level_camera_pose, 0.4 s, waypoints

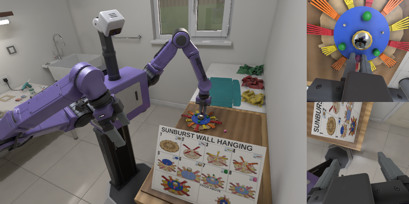R -138 386 458, 31 95 -1, -2 0 -100, 94. L 276 735 1019, 0 100 0, -89 0 45, 15. Base. Camera 791, -5 52 85, 100 9 0
R466596365531595499498500400094 L569684505500600500411500545015 B500500500

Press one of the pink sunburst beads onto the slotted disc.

R465596365531595499498500400094 L569686505500600500411500545000
